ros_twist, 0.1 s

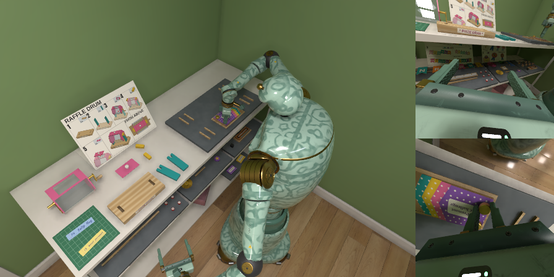R 406 -233 62, -1 0 -100, -38 93 0, 24. L 282 505 -25, 77 -64 -7, -64 -77 -4, 110. Base. Camera 10 786 1132, 29 -59 -75, -87 -49 4

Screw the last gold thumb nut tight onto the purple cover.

right_twist: {linear: {x: -0.004, y: 0.000, z: -0.011}, angular: {x: 0.00, y: 0.00, z: 0.00}}
right_gripper: {position: 0.018}
left_twist: {linear: {x: 0.000, y: 0.000, z: 0.000}, angular: {x: 0.00, y: 0.00, z: 0.00}}
left_gripper: {position: 0.110}
cmd_vel: {linear: {x: 0.000, y: 0.000}, angular: {z: 0.00}}
